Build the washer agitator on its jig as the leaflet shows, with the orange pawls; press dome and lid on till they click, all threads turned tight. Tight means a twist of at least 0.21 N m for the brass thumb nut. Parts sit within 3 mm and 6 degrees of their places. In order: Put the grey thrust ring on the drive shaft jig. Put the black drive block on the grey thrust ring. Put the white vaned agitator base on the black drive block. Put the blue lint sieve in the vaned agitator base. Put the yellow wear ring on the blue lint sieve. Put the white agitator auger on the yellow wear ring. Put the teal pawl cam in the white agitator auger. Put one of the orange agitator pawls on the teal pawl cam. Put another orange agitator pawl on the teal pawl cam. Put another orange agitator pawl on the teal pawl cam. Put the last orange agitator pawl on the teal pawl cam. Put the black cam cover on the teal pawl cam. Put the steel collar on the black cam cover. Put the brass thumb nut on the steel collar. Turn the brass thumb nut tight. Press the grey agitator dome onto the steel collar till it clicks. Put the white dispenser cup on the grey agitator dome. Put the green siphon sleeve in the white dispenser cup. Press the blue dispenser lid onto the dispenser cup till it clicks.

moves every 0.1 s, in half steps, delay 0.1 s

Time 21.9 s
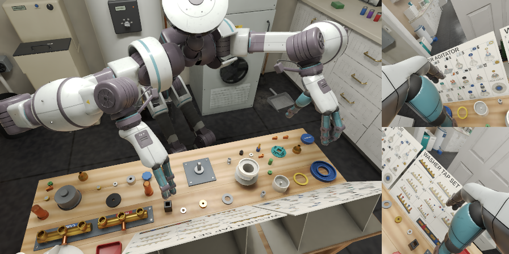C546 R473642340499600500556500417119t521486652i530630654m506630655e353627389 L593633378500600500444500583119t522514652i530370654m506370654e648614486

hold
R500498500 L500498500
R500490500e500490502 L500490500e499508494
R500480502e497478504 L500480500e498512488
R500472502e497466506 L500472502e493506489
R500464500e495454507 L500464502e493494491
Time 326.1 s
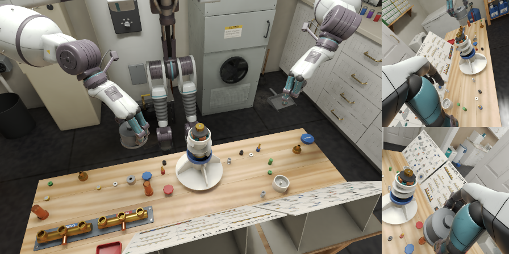C546 R453629372500600500577500437069t521513653i534603654m509603654e326552432 L590627412500600500571500571056t521494653i521390655m509446592e643568535

R605474525500472500500e566484431
R607476526500474498500e572482433
R607484526500476498500e575486434
R607482526500476498500e581488437
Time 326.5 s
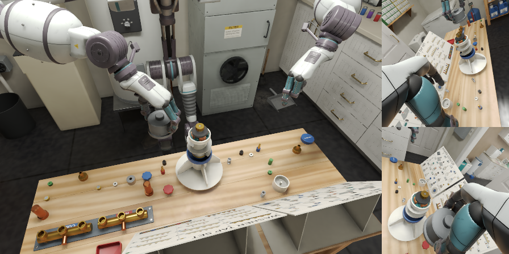C546 R475625377500600500588500453069t521513653i534603654m509603654e341549417 L590627412500600500571499571056t521494653i521390655m509446592e643568535

R607488527500478498500e586490440
R603492525500482498500t504537494e587492445
R591504524500484500500e581500452
R574516518500488500500e567508462
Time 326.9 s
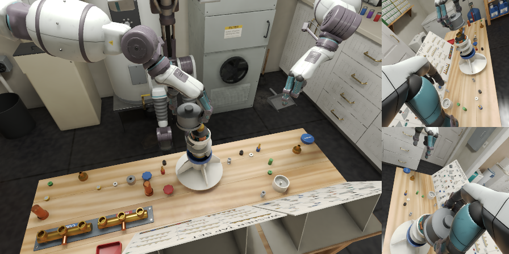C546 R500623383499600500595501469069t522513653i534603654m509603654e364546401 L590627412500600500571499571056t521494653i521390655m509446592e643568535

R541532510e538518478
R512544503e514524491
R498546501e500528498
R498536500e500522500
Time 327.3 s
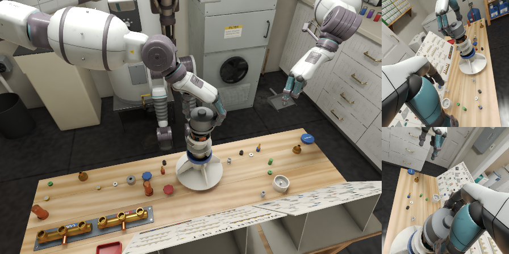C546 R506631384499600500596501471069t522513653i534603654m509603654e369551398 L590627412500600500571500571056t521494653i521390655m509446592e643568535

R498520500e500510500
hold
hold
hold
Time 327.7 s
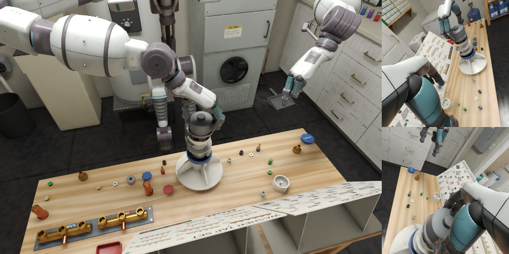C546 R505634384500600500596500471069t522513653i534603655m509603654e369552398 L590627412500600500571500571056t521494653i521390655m509446592e643568535

hold
R498504500
R497508497
R497512497502500499500
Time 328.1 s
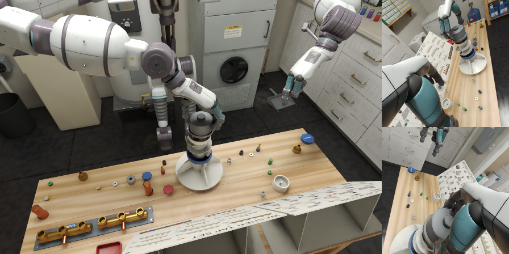C546 R505634384500600500596500471069t522513653i534603655m509603654e369552398 L590627412500600500571500571056t521494653i521390655m509446592e643568535

R497510497
R497510495502500500500
R497510495502500500500
R499510498502500500500
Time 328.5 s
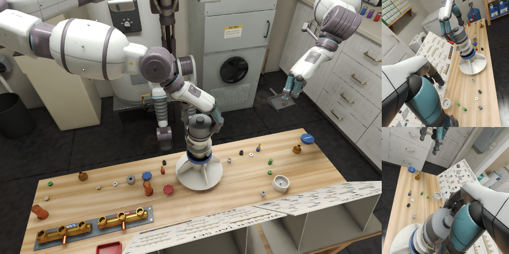C546 R504637383500600502596500471069t522513653i534603654m509603654e369554398 L590627412500600500571500571056t521494653i521390655m509446592e643568535

R498510500
R500510500
R500512500
R500512502
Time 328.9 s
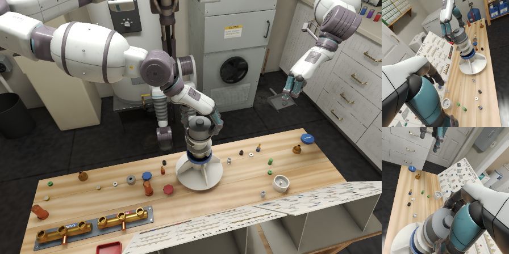C546 R504639383500600502596501471069t522513653i534603654m509603654e369555398 L590627412500600500571500571056t521494653i521390655m509446592e643568535

R500510502
R500506500
R500500500
hold
hold
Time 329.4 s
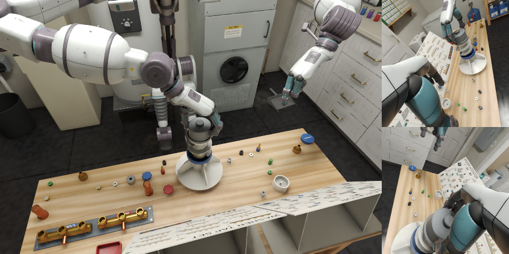C546 R504640383500600502596501471069t522513653i534603655m509603654e369556398 L590627412500600500571500571056t521494653i521390655m509446592e643568535

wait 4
R500504500
R500508500
R500512500
R500516500
R500520498
